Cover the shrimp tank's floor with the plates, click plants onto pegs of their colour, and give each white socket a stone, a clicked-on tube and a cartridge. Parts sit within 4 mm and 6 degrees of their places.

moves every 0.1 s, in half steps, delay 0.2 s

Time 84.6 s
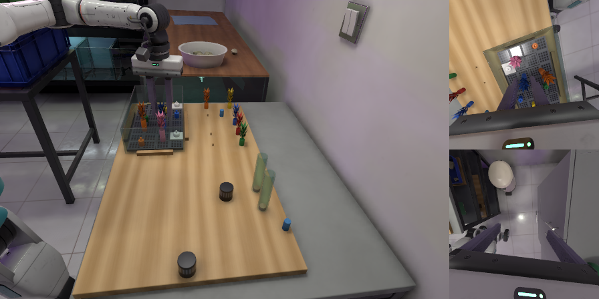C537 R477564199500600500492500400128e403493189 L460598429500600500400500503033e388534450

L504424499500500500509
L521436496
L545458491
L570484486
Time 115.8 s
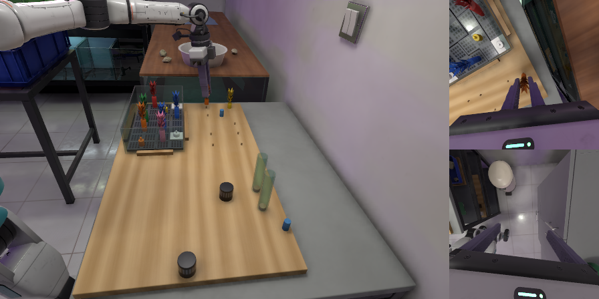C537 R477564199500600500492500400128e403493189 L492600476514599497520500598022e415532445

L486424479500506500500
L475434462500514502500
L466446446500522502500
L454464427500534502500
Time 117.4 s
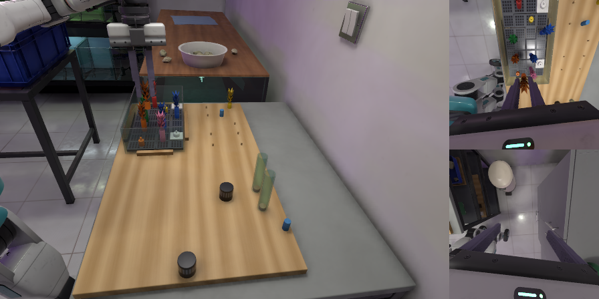C537 R477565199500600500492500400128e403493189 L452578413504599488598499522022e384533450

L490558482498506500500
L496548491
L498532498
L500516500
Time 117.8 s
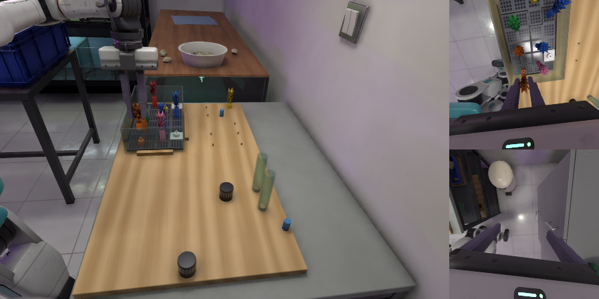C537 R477564200500600500492500400128e403493189 L448590406502599487599500514022e381533450

hold
hold
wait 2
L502508500
L502516500
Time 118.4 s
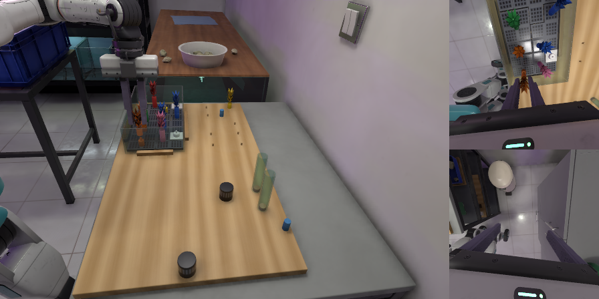C537 R477565199500600500492500400128e403493189 L448593406502599486599500514022e380532449

L500516500e498508498
L500512500
hold
hold
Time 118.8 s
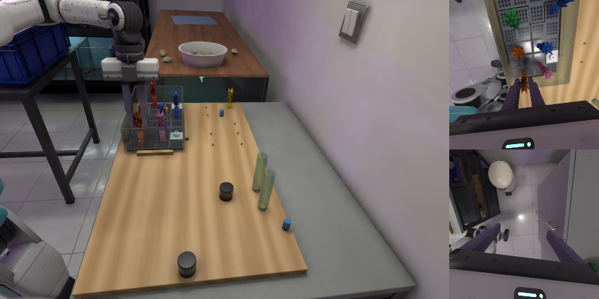C537 R477564199500600500492500400128e403492189 L448596406502599486599500514022e380533449

hold
hold
hold
L498508500
L498516500
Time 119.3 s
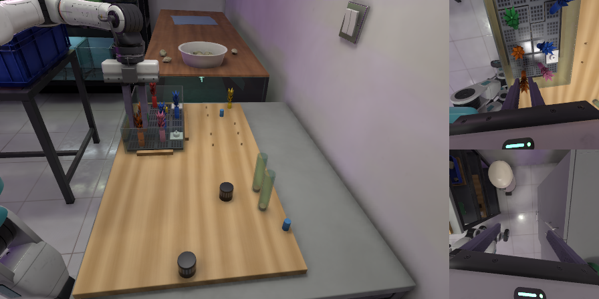C537 R477565199500600500492500400128e403492189 L448597406502599486599500514022e380533449

L500518500
L500518500
L500518500
hold
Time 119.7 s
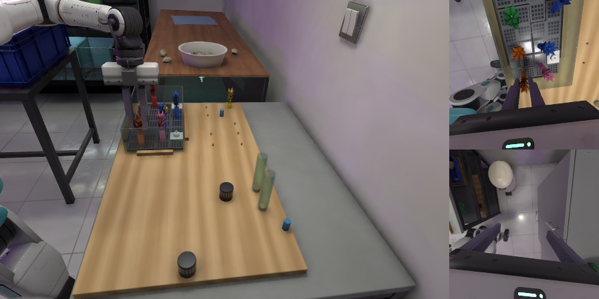C537 R477564199500600500492500400128e403492189 L448598406503599487599499514022e380533449

hold
L500508502
L500500502500500502511
hold
L500500500
hold
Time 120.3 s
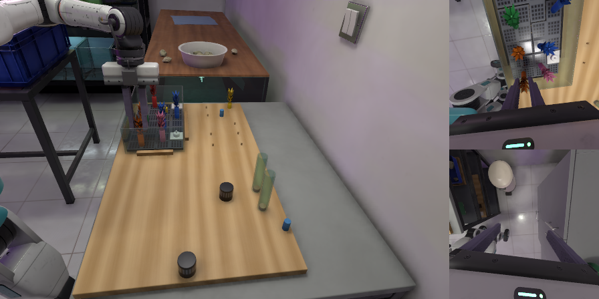C537 R477565199500600500492500400128e403493189 L448598406502599486599500514022e380533449

L500494500
L500474500
L500452500500500500509
L502442500
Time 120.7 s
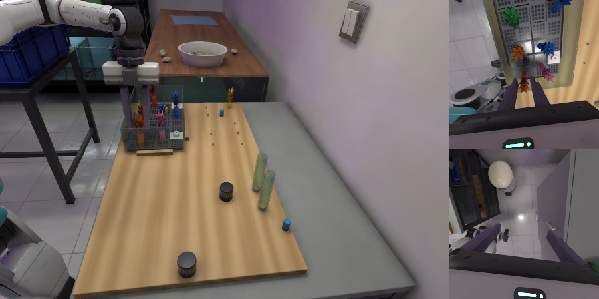C537 R477564199500600500492500400128e403492189 L448598406502599486599500514033e380533449

L507442507
L525460526504504501500
L543484548508508502500
L560498565512512500500
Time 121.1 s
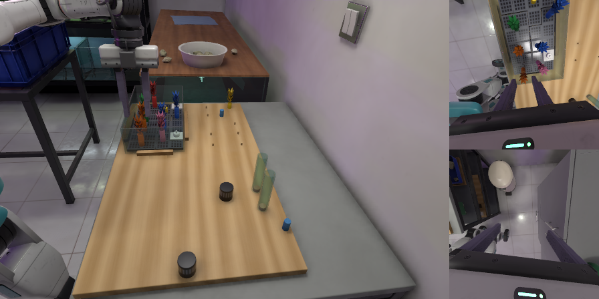C537 R477564199500600500492500400128e403492189 L449586407502599487599500514042e382533450

L568502577514514501500
L573502582516516499500
L573504582518518500500
L575504583521520498500
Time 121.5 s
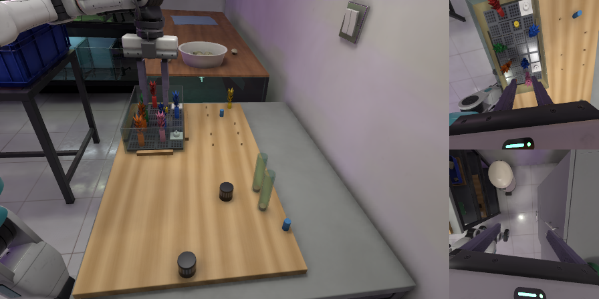C537 R477564199500600500492500400128e403492189 L461584420500600494600500505042e391531450

L577502583521520496500
L574502585523520497500
L574502585523520497500
L577502583522520494500
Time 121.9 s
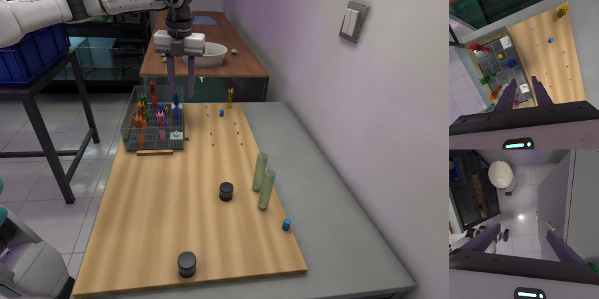C537 R477565199500600500492500400128e403492189 L477584439500600507600500491042e404529448

L579500584522520492500e544490483
L579500584520518492500e547490481
L577500583518518493500e550492478
L572502578518516493500
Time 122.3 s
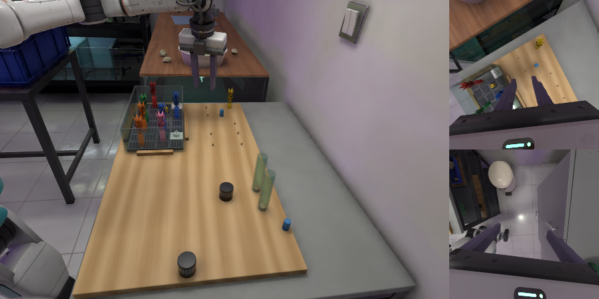C537 R477564200500600500492500400128e403492189 L493585457505597522597501477042e415528445

L567502569516514493500
L554516556511510494500
L540526543509506496500
L525530528
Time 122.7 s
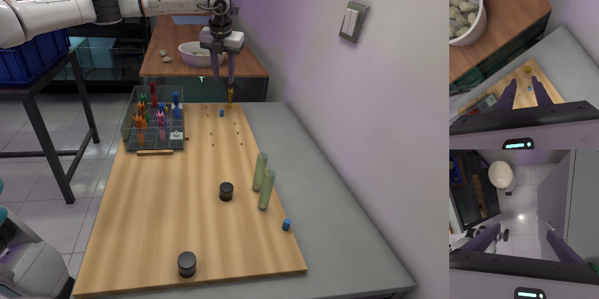C537 R477564199500600500492500400128e403492189 L508585473511594532594500465042e427527439

L512528513502502498500
L504518503
hold
hold
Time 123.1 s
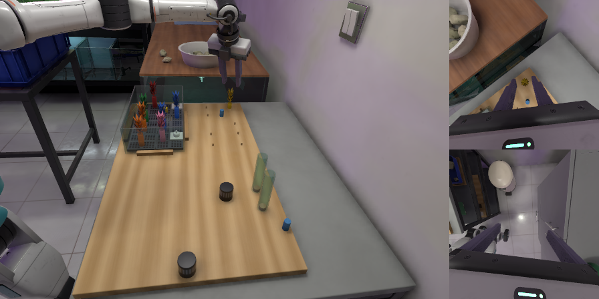C537 R477565199500600500492500400128e403492189 L514591480513593534593500463042e433529436

hold
hold
L500520500
L500542498
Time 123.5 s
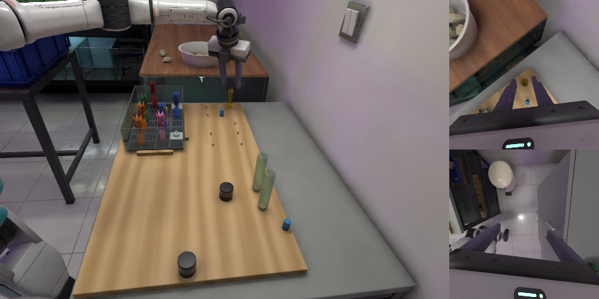C537 R477565199500600500492500400128e403492189 L514592480514593535593500462042e433530436

L500552500
L500548500
L498534500
L500520498500500498460
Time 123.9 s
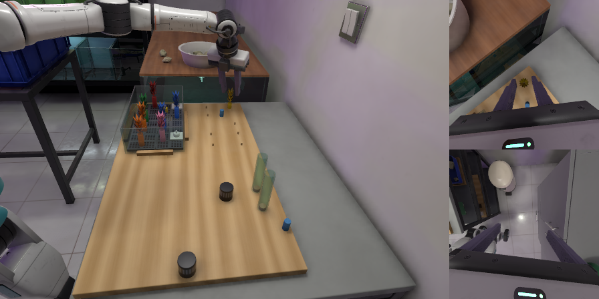C537 R477565200500600500492500400128e403492189 L514601480514593535593500462042e433532436

L500510500500500498460
L500504500500500500460
L500502500500500500461
hold
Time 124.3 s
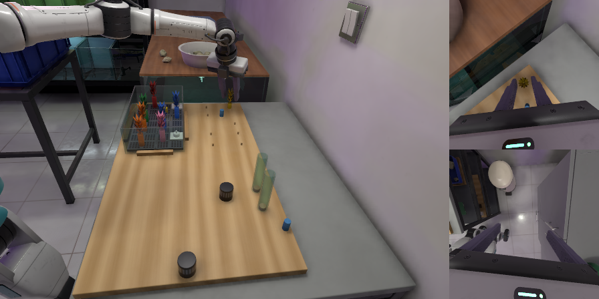C537 R477564199500600500492500400128e403492189 L514605480514593535593500463028e432534436

hold
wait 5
L500482500
L498460500
L491438496
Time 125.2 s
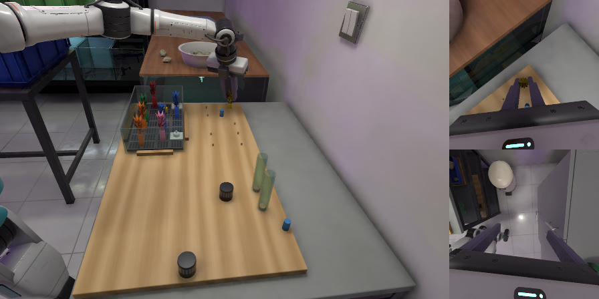C537 R477565199500600500492500400128e403492189 L514605480514593535593500463022e432534436

L477428491
L454430484
L431440478500500502500
L412458472
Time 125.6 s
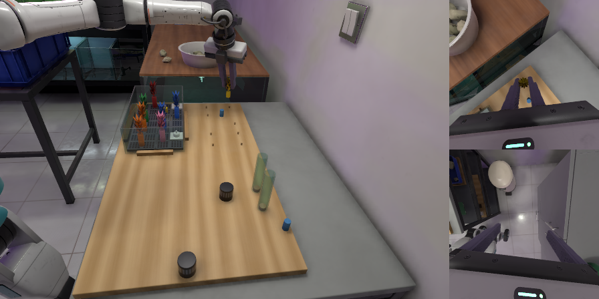C537 R477565199500600500492500400128e403492189 L511591478515592535593499462022e428530439

L403472468
L397482465
L395486464
L395488464
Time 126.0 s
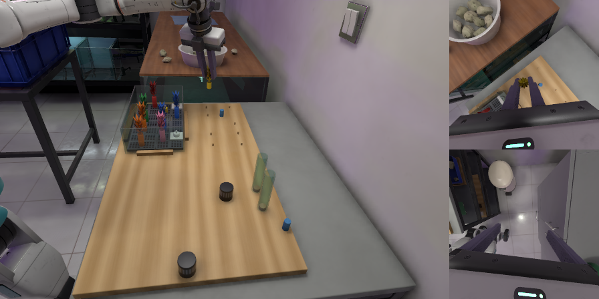C537 R477565200500600500492500400128e403492189 L491582471515592536593500462022e409529447

L395492464e411516504
L401504465e413522498
L412520470e419518496
L437540477e438510493
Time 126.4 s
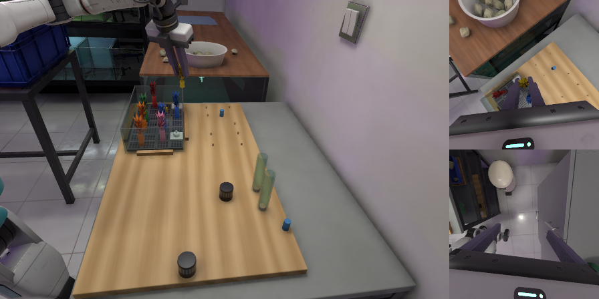C537 R477565199500600500492500400128e403493189 L468579463515592536593500462022e388532450

L462556486e460508494
L485552495
L496538497
L498520500
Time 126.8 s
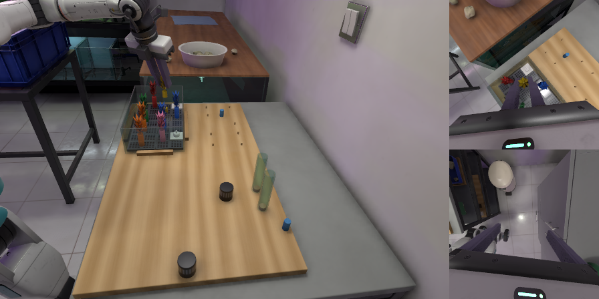C537 R477565199500600500492500400128e403493189 L457589459514593535593500462022e374535449

L500508500
hold
hold
hold
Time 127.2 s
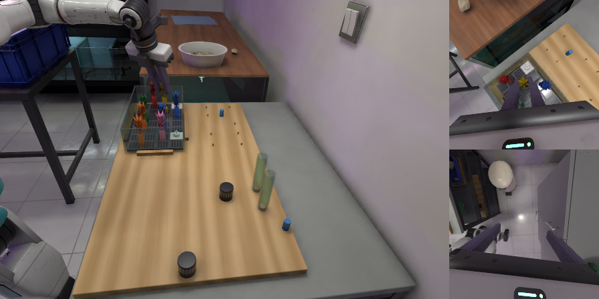C537 R477565199500600500492500400128e403493189 L456592459514593535593500462022e373535448

L500508500
L500516500
L500516500
L500510500
hold
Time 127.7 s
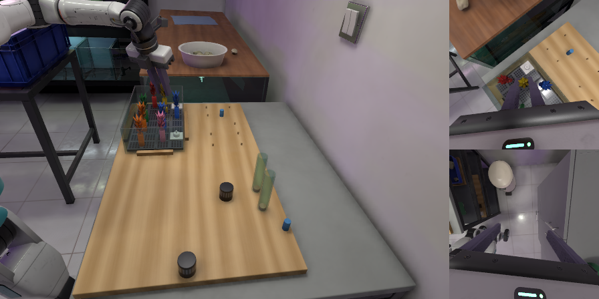C537 R477565199500600500492500400128e403493189 L456594459514593535593500462022e373534448

L500502500
hold
hold
hold
L500508500
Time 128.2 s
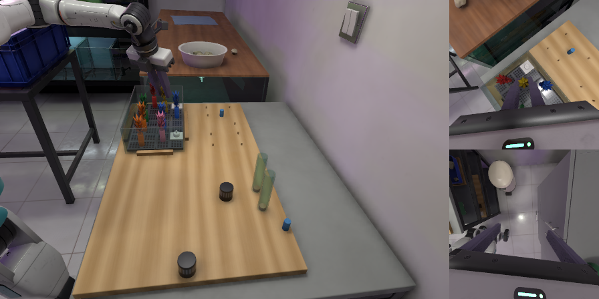C537 R477565199500600500492500400128e403493189 L457596459514593535593500462022e373534448

L500516500
L500518500
L500518500
L500520500
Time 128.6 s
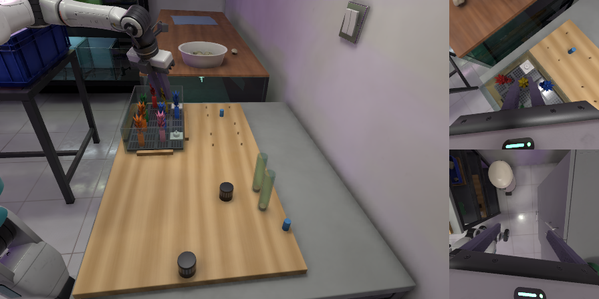C537 R477564199500600500492500400128e403493189 L457597459514592535593500462022e373534448

hold
hold
L500510500
L500502500498500500511
L500500500
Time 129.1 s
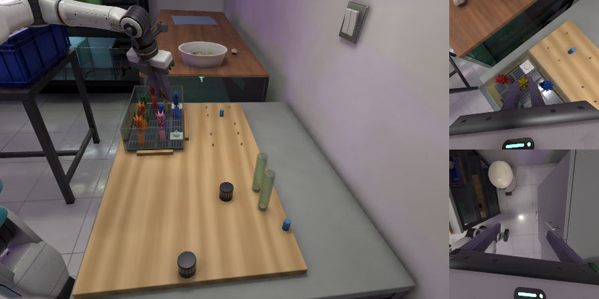C537 R477565199500600500492500400128e403493189 L457597459514592535593500463022e373534448

hold
hold
L498496500
L498476500
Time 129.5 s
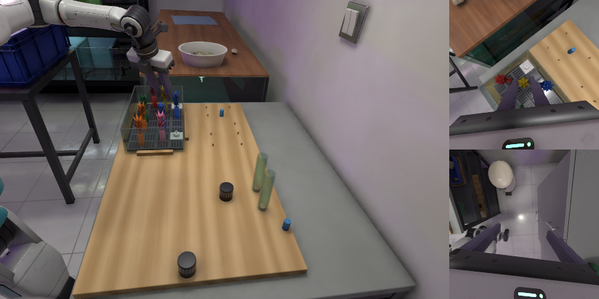C537 R477565199500600500492500400128e403493189 L457597459514593535593500462033e373534448

L502456500e502504500
L506440499e510504502
L512438500500500502500e522500504
L535458501497500504500e545496507
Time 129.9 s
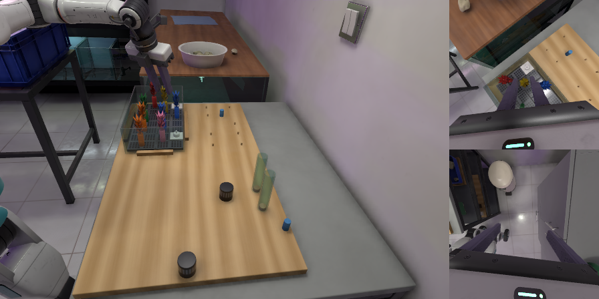C537 R477564199500600500492500400128e403493189 L457591459515593535593499462033e373534448

L561484502493500503500
L581506502489500504500
L592518500489500506500
L596524499487500505500
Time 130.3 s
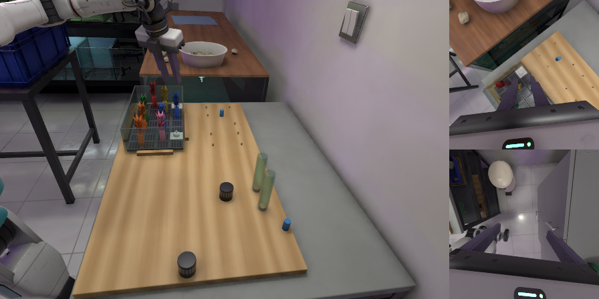C537 R477565199500600500492500400128e403493189 L466583459513594531593500463033e382533450

L596526501487500505500
L595528503487500505500
L594532501487500503500
L581540502491500502500e585494464
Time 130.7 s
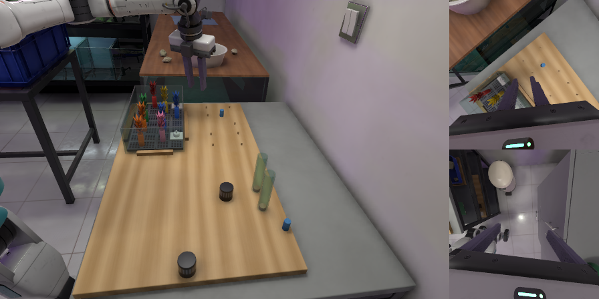C537 R477564199500600500492500400128e403493189 L487588460507598521593501463033e404530448

L565548503494500501500
L544552503
L524554503
L512542502500502500500
